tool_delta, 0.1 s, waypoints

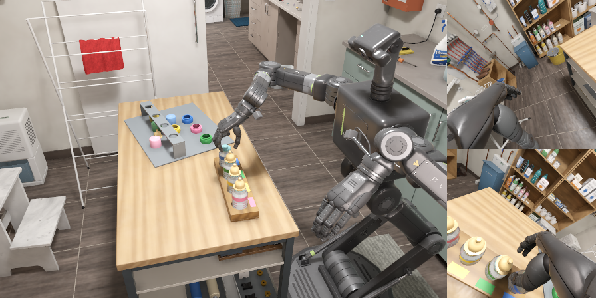R 3 787 1196, -2 100 -2, -98 -2 -20, 42, tips 15 17 124, 24 74 125, 6 75 126, -10 42 58, -22 41 52. L 255 633 634, 0 100 0, 89 0 45, 96, tips 15 12 123, 21 -106 124, 4 -106 125, -13 -107 122, -28 -104 102. Base. Camera 950, -1 55 83, 100 2 0

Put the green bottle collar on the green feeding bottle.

R435508509501499513520t500491500i500510500m501511500r500498505l500499504 L501500500500500501500 B500501500
